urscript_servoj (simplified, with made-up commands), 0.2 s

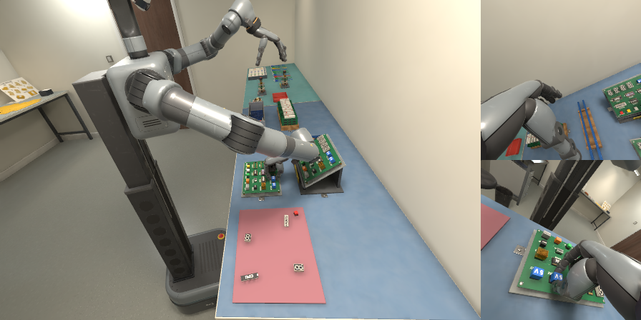R joints 56 47 -86 65 -60 77 51, 456 -155 895, -3 2 -100, -82 57 3, 2, tips 17 34 123, 25 60 125, 6 45 64, -14 42 56. L joints 74 60 -45 123 65 -98 71, 552 96 1322, 0 0 -100, -100 0 0, 96, tips 17 13 122, 29 -106 123, 6 -107 125, -18 -107 121. Torso joints 803. Base. Camera 221 -877 1509, 11 82 -56, 97 -22 -12
right: servoj([0.9724, 0.8207, -1.5005, 1.1311, -1.0518, 1.3471, 0.8885])
right: rq_move(249)
right: set_thumb([0.017, 0.034, 0.123])
right: set_index([0.025, 0.060, 0.125])
right: set_middle([0.006, 0.045, 0.064])
right: set_ring([-0.014, 0.042, 0.056])
left: servoj([1.2876, 1.0471, -0.7908, 2.1442, 1.1425, -1.7084, 1.2433])
left: rq_move(0)
left: set_thumb([0.017, 0.013, 0.122])
left: set_index([0.029, -0.106, 0.123])
left: set_middle([0.006, -0.107, 0.125])
left: set_ring([-0.018, -0.107, 0.121])
set_torso([0.803])
set_base([0.000, 0.000, 0.0000])

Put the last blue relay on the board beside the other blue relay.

right: servoj([0.9721, 0.8143, -1.5049, 1.1265, -1.0583, 1.3423, 0.8936])
right: rq_move(255)
right: set_thumb([0.020, 0.044, 0.120])
right: set_index([0.024, 0.049, 0.121])
right: set_ring([-0.013, 0.043, 0.056])
set_base([0.000, 0.000, -0.0001])
